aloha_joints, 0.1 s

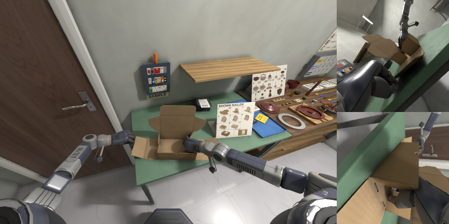R joints 63 61 -120 94 56 -10 -62, 507 -132 21, 74 -1 -68, -1 100 -3, 0, tips 14 41 125, 20 58 126, 5 52 124, -12 50 120, -28 53 109. L joints 62 46 -80 52 128 -73 -120, 519 226 28, 35 -52 -78, -8 81 -58, 0, tips 15 -38 124, 21 -47 125, 5 -40 119, -13 -51 122, -27 -53 109. Torso joints 581. Base. Head 0 43. Camera 112 2 668, 73 0 -68, 0 -100 0
[1.078, 0.810, -1.395, 0.902, 2.233, -1.271, -2.096, 0.00, 0.015, -0.038, 0.124, 0.021, -0.047, 0.125, 0.005, -0.040, 0.119, -0.013, -0.051, 0.122, -0.027, -0.053, 0.109, 1.104, 1.064, -2.092, 1.637, 0.974, -0.177, -1.085, 0.00, 0.014, 0.041, 0.125, 0.020, 0.058, 0.126, 0.005, 0.052, 0.124, -0.012, 0.050, 0.120, -0.028, 0.053, 0.109, 0.581, 0.000, 0.000, 0.000, -0.001, 0.749]

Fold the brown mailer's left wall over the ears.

[1.032, 0.764, -1.403, 0.919, 2.246, -1.233, -2.101, 0.00, 0.014, -0.043, 0.122, 0.022, -0.051, 0.125, 0.004, -0.051, 0.125, -0.013, -0.051, 0.122, -0.027, -0.054, 0.109, 1.073, 1.071, -2.113, 1.614, 0.995, -0.143, -1.088, 0.00, 0.018, 0.070, 0.111, 0.020, 0.041, 0.119, 0.005, 0.047, 0.122, -0.012, 0.050, 0.120, -0.027, 0.052, 0.109, 0.581, 0.000, 0.000, 0.000, -0.001, 0.749]
